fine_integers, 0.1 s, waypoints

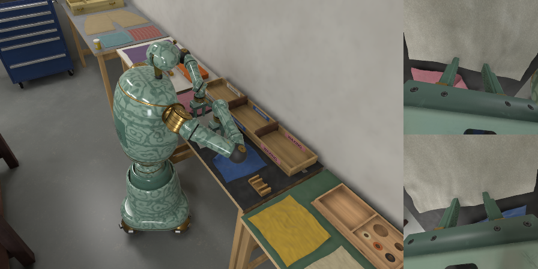R 369 -188 29, -1 0 -100, 100 2 -1, 46. L 367 23 32, 0 1 -100, -100 -3 0, 46. Base. Camera -321 -1174 1155, 37 63 -68, 86 -50 1
36947,-18786,2930,-21926,-22459,93,4612,36662,2262,3151,-22556,21835,129,4590,0,0,0

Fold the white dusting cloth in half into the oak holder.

37008,-18736,1097,-22213,-22288,102,4613,36682,2244,1367,-22526,21891,25,4590,22,5,0
